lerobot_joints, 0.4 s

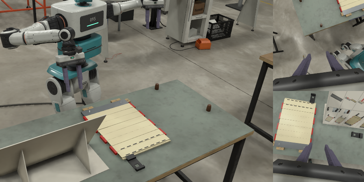R joints 111 80 -96 107 -93 92 -135, 447 -446 213, 25 -8 -96, -33 -95 0, 54. L joints 103 71 -63 113 109 -114 19, 373 328 323, 15 -9 -98, -50 -87 0, 65. Torso joints 393. Base. Camera 1435 -1388 1006, -48 72 -50, 80 59 8
{"right_j1.pos": 111.3, "right_j2.pos": 80.4, "right_j3.pos": -96.2, "right_j4.pos": 107.5, "right_j5.pos": -93.0, "right_j6.pos": 92.4, "right_j7.pos": -134.6, "right_grip.pos": 42, "left_j1.pos": 103.2, "left_j2.pos": 70.5, "left_j3.pos": -62.8, "left_j4.pos": 113.0, "left_j5.pos": 108.7, "left_j6.pos": -114.2, "left_j7.pos": 18.7, "left_grip.pos": 50, "t1.pos": 392.9, "forward.pos": 0.0, "left.pos": 0.0, "turn_left.pos": 0.0}

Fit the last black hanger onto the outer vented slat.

{"right_j1.pos": 111.1, "right_j2.pos": 80.7, "right_j3.pos": -96.2, "right_j4.pos": 107.3, "right_j5.pos": -93.0, "right_j6.pos": 92.4, "right_j7.pos": -135.0, "right_grip.pos": 42, "left_j1.pos": 103.2, "left_j2.pos": 70.3, "left_j3.pos": -62.9, "left_j4.pos": 112.9, "left_j5.pos": 108.7, "left_j6.pos": -114.2, "left_j7.pos": 18.8, "left_grip.pos": 50, "t1.pos": 392.9, "forward.pos": 86.1, "left.pos": -4.3, "turn_left.pos": -6.0}
